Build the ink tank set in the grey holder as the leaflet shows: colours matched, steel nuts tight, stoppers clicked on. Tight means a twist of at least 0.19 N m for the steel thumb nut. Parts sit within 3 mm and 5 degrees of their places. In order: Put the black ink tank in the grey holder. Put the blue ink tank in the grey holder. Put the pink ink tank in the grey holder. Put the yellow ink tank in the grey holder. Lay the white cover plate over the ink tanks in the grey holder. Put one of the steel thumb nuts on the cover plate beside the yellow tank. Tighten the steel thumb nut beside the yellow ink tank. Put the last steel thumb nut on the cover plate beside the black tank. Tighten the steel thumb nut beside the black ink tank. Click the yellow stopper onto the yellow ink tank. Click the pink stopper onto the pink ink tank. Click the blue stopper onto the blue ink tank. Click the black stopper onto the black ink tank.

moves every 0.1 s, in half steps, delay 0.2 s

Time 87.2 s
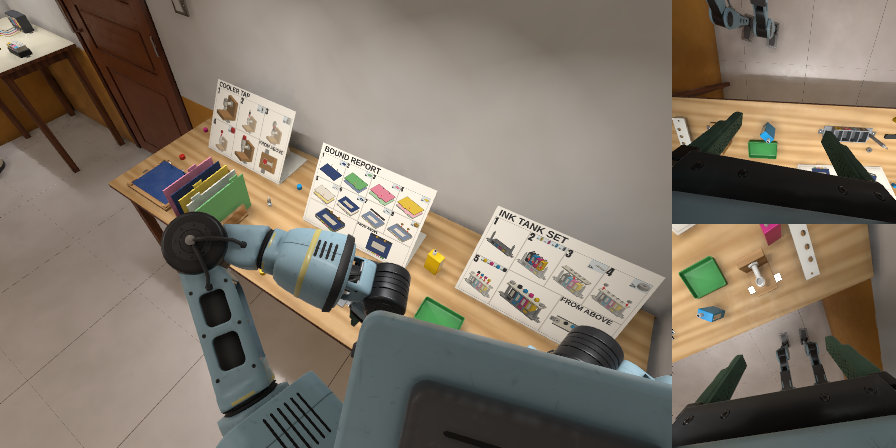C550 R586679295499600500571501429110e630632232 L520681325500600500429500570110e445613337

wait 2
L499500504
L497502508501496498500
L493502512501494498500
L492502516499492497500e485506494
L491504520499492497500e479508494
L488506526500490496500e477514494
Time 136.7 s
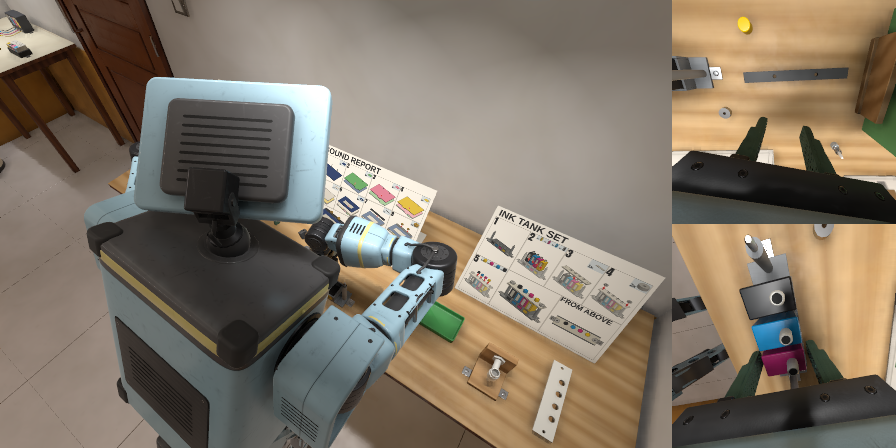C550 R489740398500600498557501582060e553667360 L444730451500600500434500575046e368664448

R531434507
R562432510
R593446515
R612462520
R622470522e549472441
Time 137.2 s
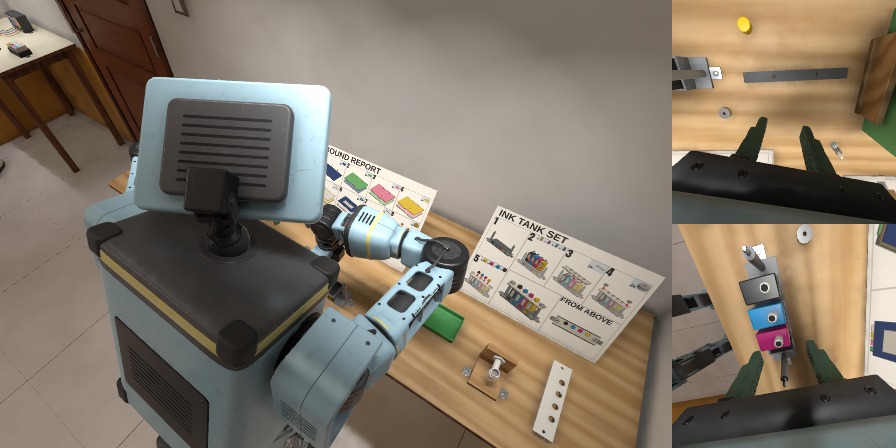C550 R495727399500600499557501582060e559660356 L444730451500600500434500575046e368664448

R622472522500496500504e538472450
R622474522500484500500
R622478522500470500500
R622486522500454500500
R622490522501442498500
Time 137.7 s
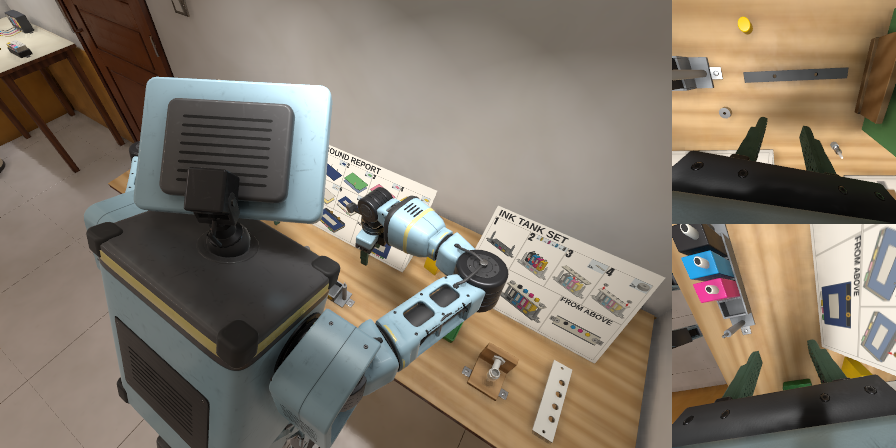C550 R527718405499600499553501585064e571653342 L444730451500600500434500575046e368664448

R616496519499432497500
R610498519499426497503
R606504520500424500500e500498500
R604508519500422500500e497500503
R586522515501422498500e494510511
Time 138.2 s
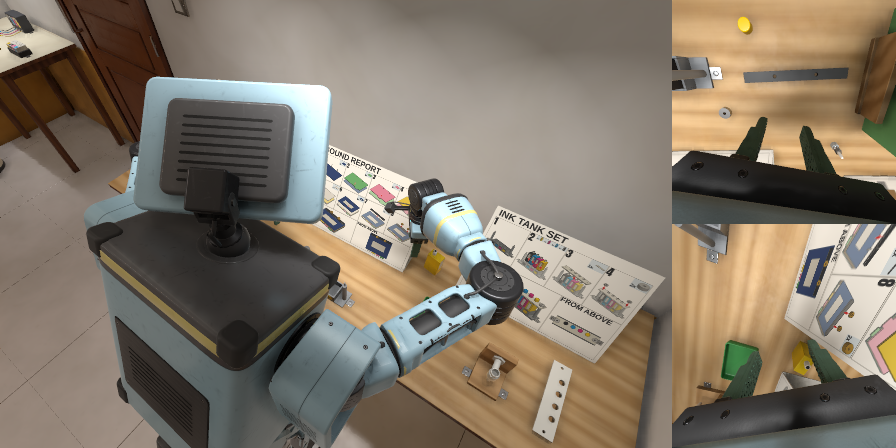C550 R559715411500600499501501600067e574652336 L444730451500600500434500575046e368664448

R560542511501426498503e493522512
R535552509500438500500e491526512
R514548503500456500500
R503528503503474499500
R500514500
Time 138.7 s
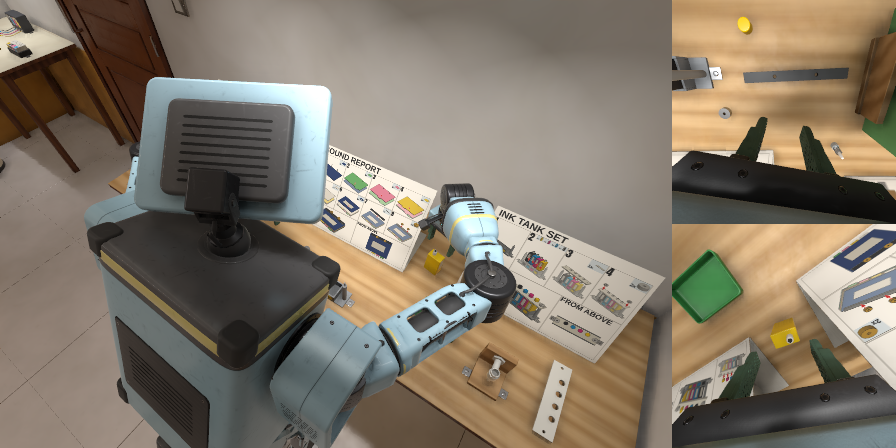C550 R579723415500600499439500579070e572656339 L444731451500600500434500575046e368664448

hold
hold
hold
R497522501500500500496
R497544501498502499494
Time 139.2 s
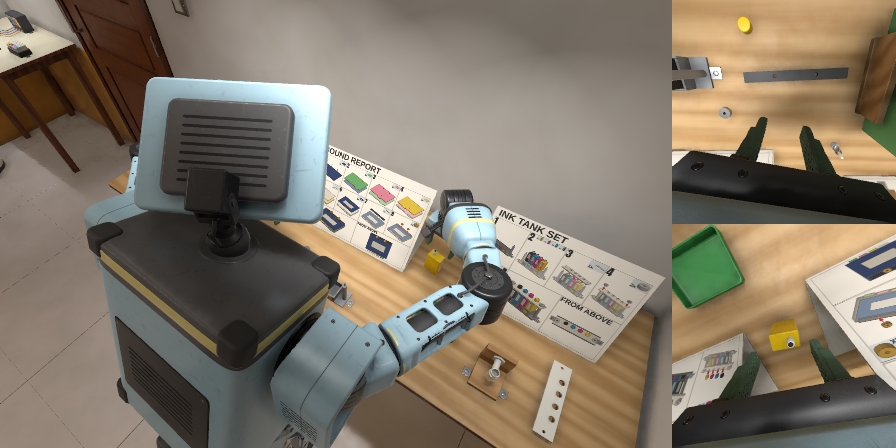C550 R579727415500600500431500572070e572658339 L444730451500600500434500575046e368664448

R497552501
R499546502500500500500
R498542499
R501536498
R500522500
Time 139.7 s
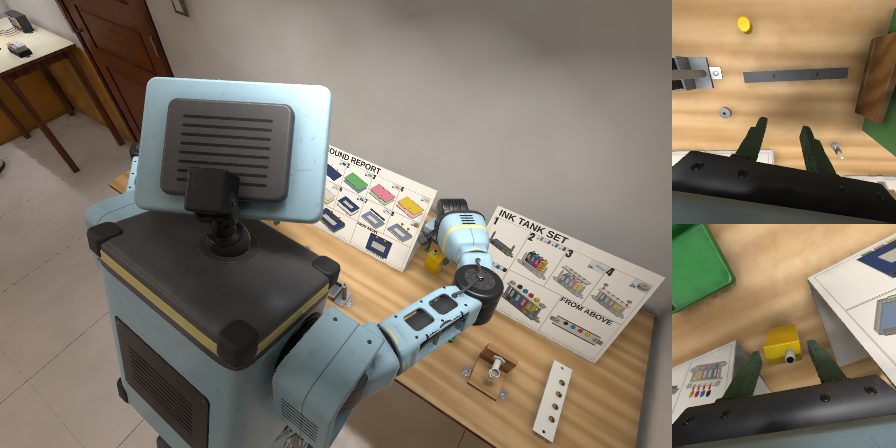C550 R579738415500600500431500572064e570663341 L444730451500600500434500575046e368664448

R500508500500500500503
hold
R500498500500500500464
hold
hold
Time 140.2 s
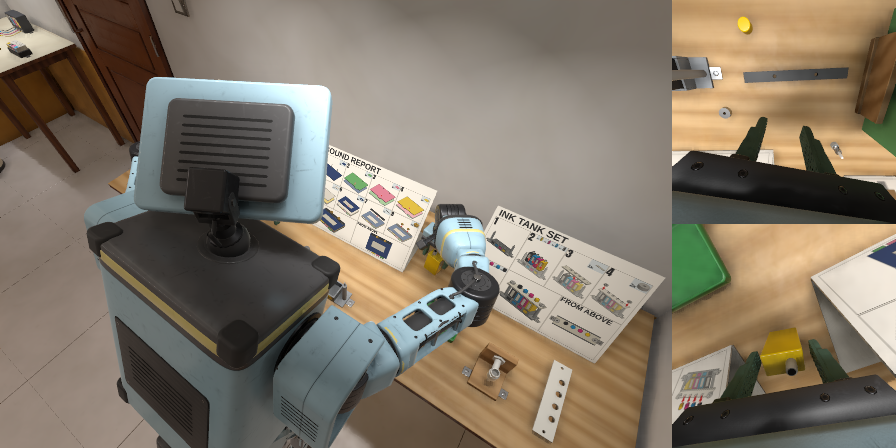C550 R579742415500600500431500572067e569666342 L444730451500600500434500575046e368664448

hold
hold
hold
R498478499
R492454497500504500500
R469438486500516500500e520460473
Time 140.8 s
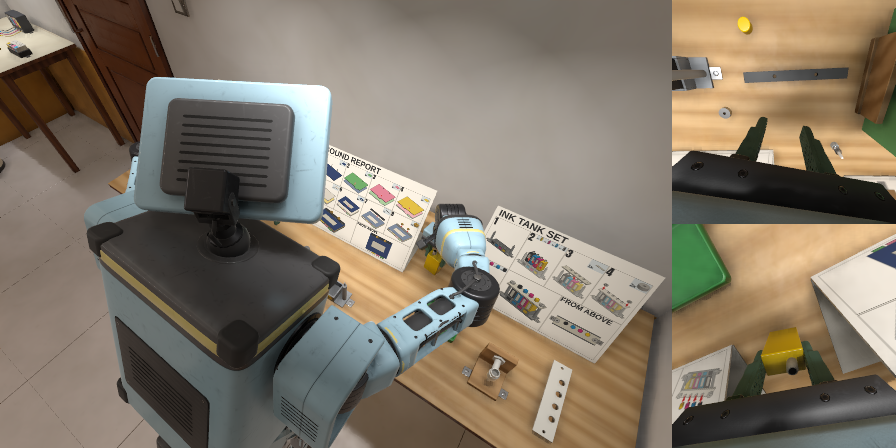C550 R579742415500600500431500572047e569666342 L444730451500600500434500575046e368664448

R442436472500530500500e526458463
R423434461500538500500e526460458
R411434457499542502500e520464463
R409432458501544503500e516466469
R407432457499546502500e511468476
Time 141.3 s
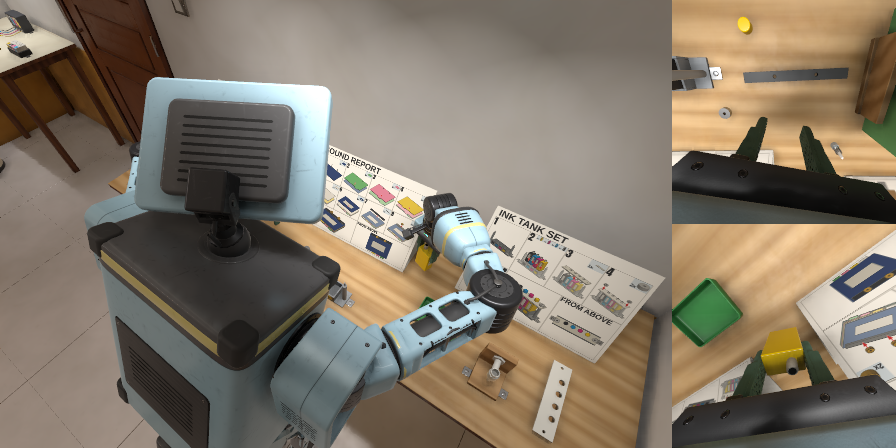C550 R566725409501600500449500586047e575657334 L444730451500600500434500575046e368664448

R408432455499546502500e506468485
R407430457499546502500e503466492
R403438458499548502500e499470504
R399450461499548502500e491474518
R391472471499550502500
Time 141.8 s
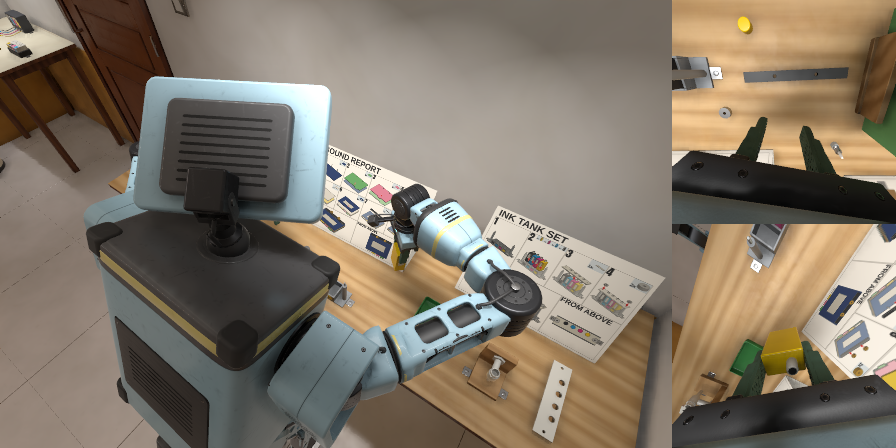C550 R541706397501600501489499599047e577647328 L444731451500600500434500575046e368664448

R385502481499554502500
R387534495499552502500
R394552504499548502500
R408558507500540500500e457528570
R423552508502534501500e459524559
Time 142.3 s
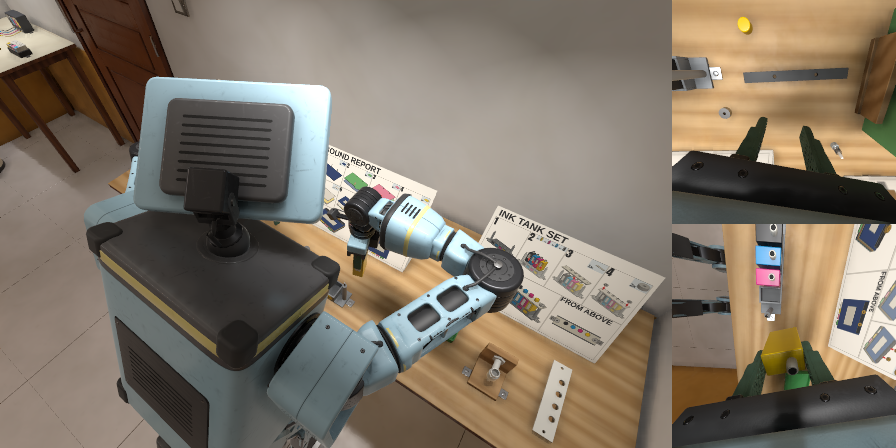C550 R512706391500600500535500594047e572645339 L444730451500600500434500575046e368664448

R444538507502526501500
R463524503499518502500
R482510502
R496504500500502500500
hold
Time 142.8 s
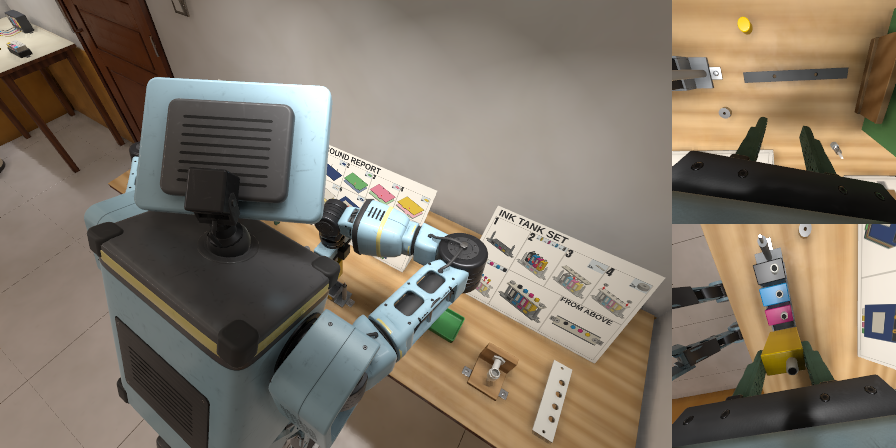C550 R496716392500600500557500582047e563652353 L444730451500600500434500575046e368664448

hold
hold
R500516500
R502532501497500501500
R502550501
R499560502
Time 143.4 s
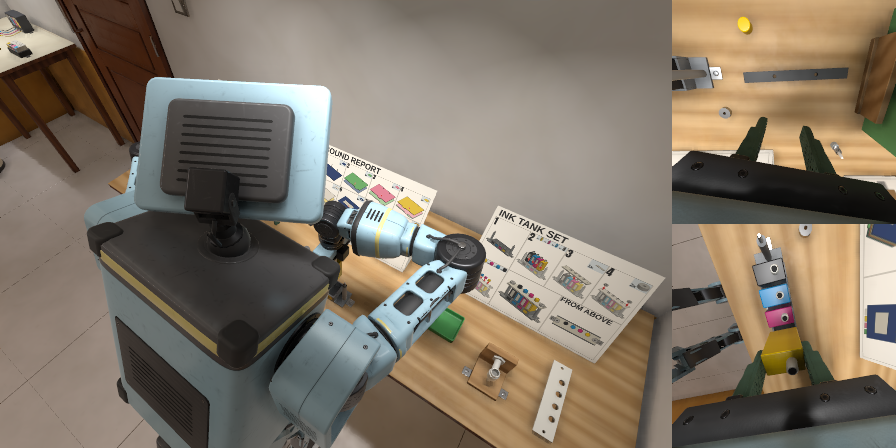C550 R496720392500600499557501582047e562654354 L444730451500600500434500575046e368664448

R498554499
R500538500
R500520500
R500508500
hold
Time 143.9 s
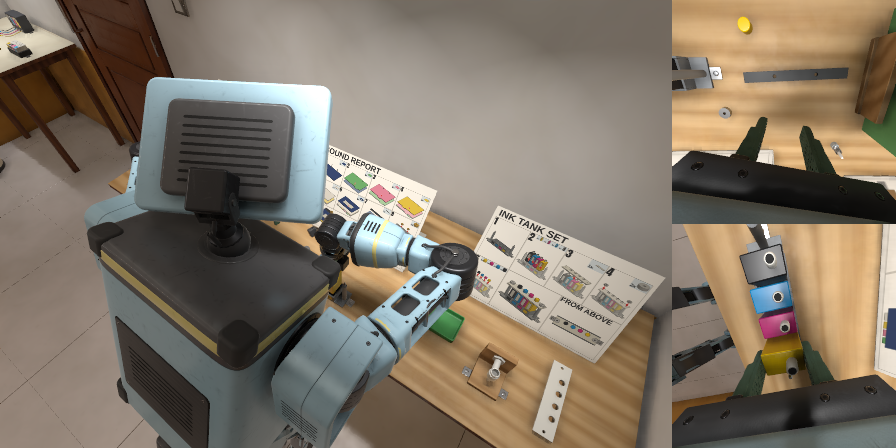C550 R496732393499600499557502582047e561662354 L444730451500600500434500575046e368664448

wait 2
R501504498
R501508498
R500512500
R500512500
R500512500
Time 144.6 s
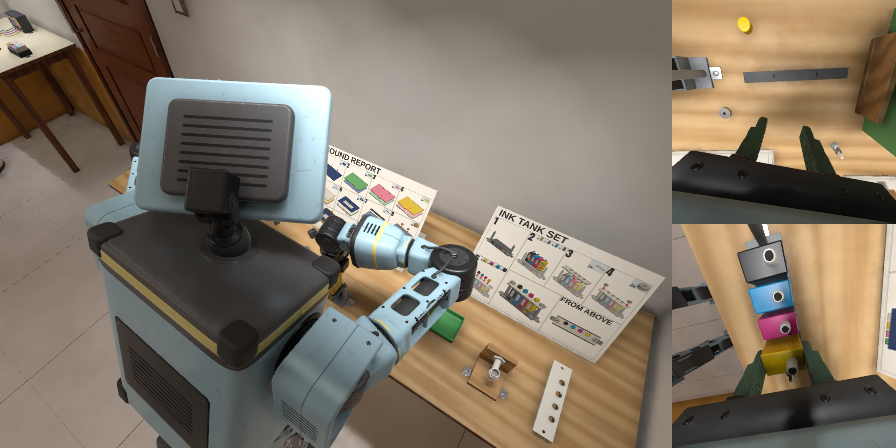C550 R496733392500600499557501582047e561663354 L444730451500600500434500575046e368664448

R500510500
R500510500
R500512500
R500512500e497500503
R500512500
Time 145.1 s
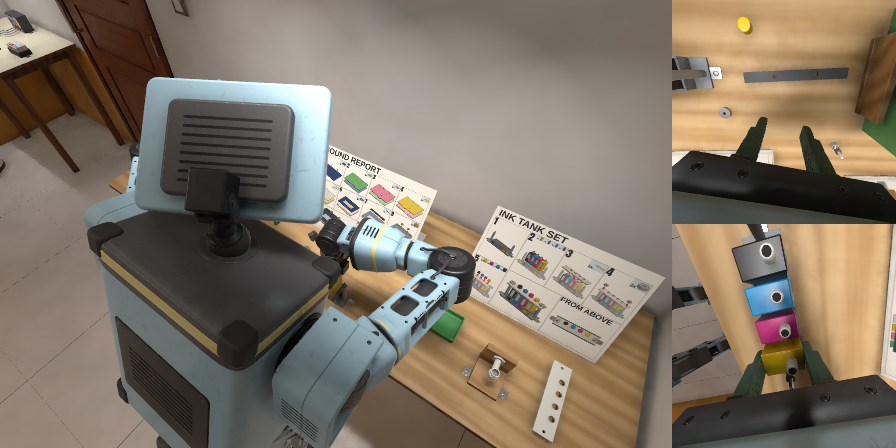C550 R496736392500600499557501582047e561664354 L444730451500600500434500575046e368664448

R500510500
R500512500
R500512500
R500512500
R500510500
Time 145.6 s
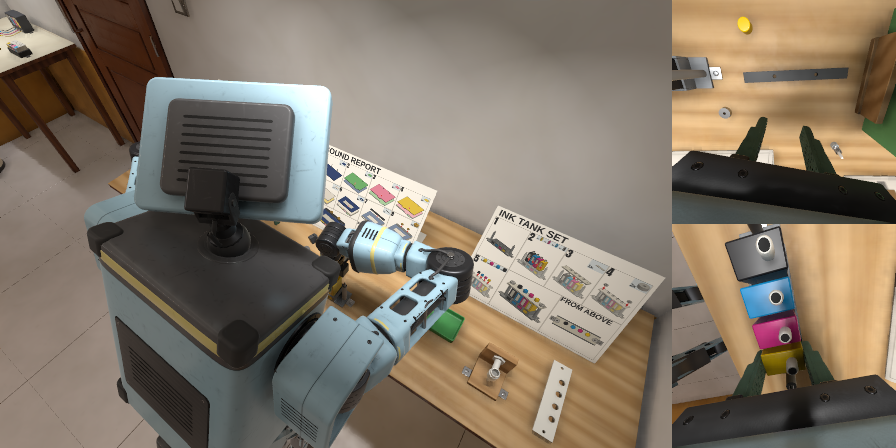C550 R496740392499600499557502582047e560666354 L444730451500600500434500575046e368664448

R500500500
hold
hold
hold
hold
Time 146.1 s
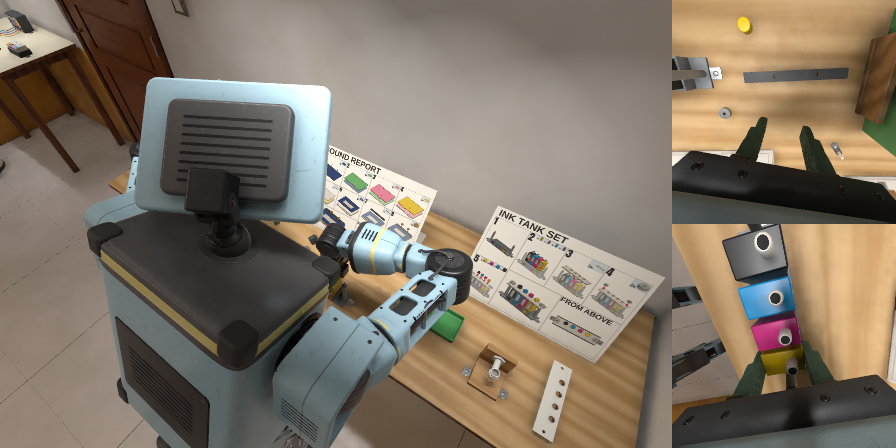C550 R496740392499600499557501582047e560666354 L444730451500600500434500575046e368664448

hold
R500500500500498500515
R500500500500498500513
hold
hold
R500492500
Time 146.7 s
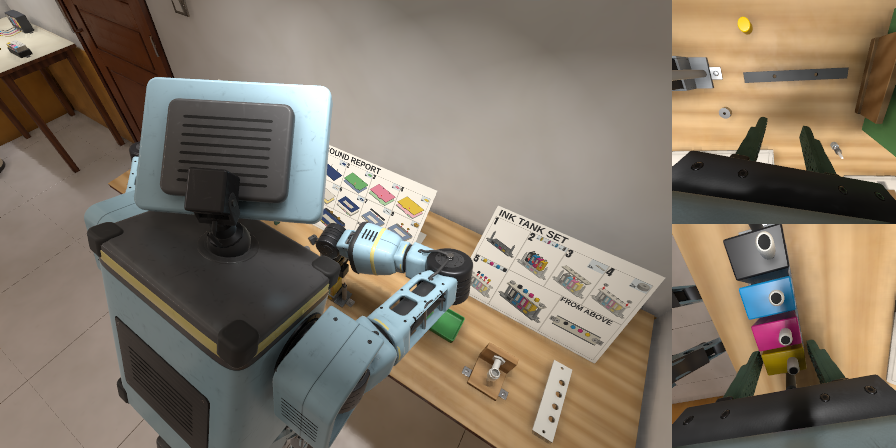C550 R496740392499600499557501582060e560666354 L444730451500600500434500575046e368664448

R500470500
R508446495500504500500
R530432483500510500500
R556432469500518500504
R583446454500526500500
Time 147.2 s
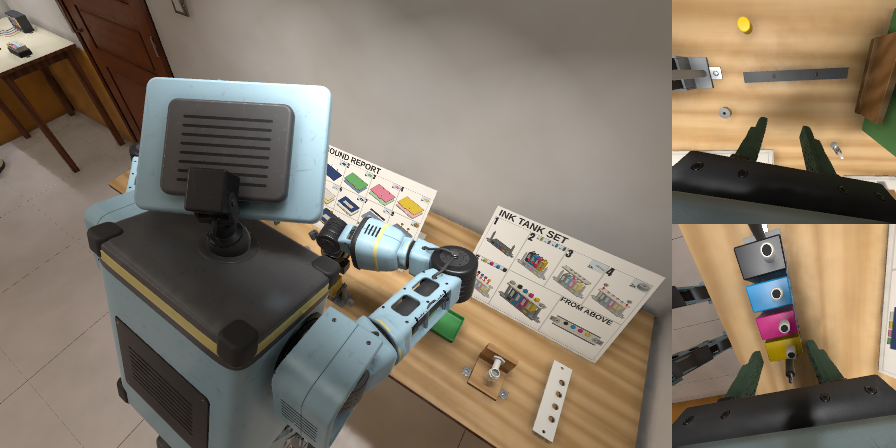C550 R499730391500600499559501580060e563660351 L444730451500600500434500575046e368664448

R598460442500532500500e563466398
R606466439500534500500e561466382
R606470439498532499500
R606476437498532499500
R606480437500534500500
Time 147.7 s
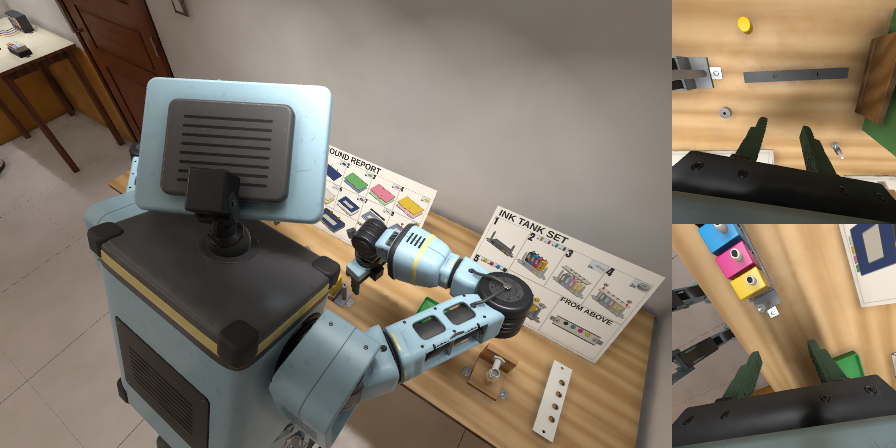C550 R522719378499600500577501563064e577653330 L444730451500600500434500575046e368664448

R608488438500534500500
R608494438498534499500
R608498438498534499500e495494387
R608500438500532500504e486494393
R608500438501532498500e481498401
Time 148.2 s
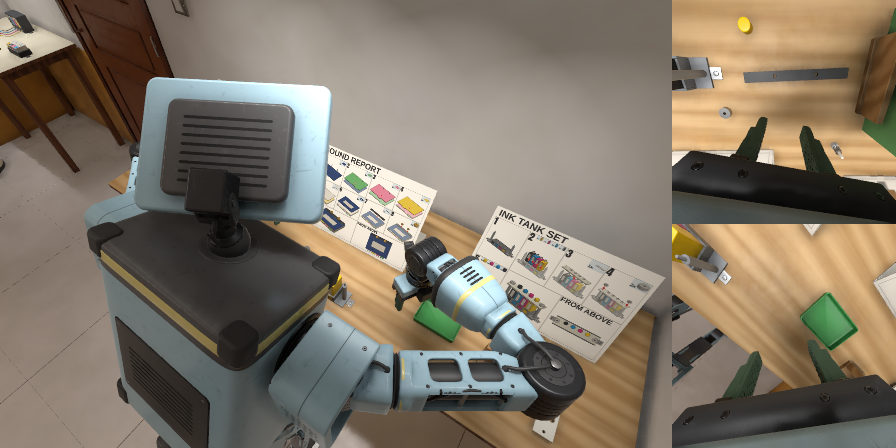C550 R551715362499600499593501536064e583651295 L444730451500600500434500575046e368664448

R608500438499532497500e479500418
R610502438498534499500e479502430
R610502438500534500500e478502439
R611502436501534498500
R608508438499532497500
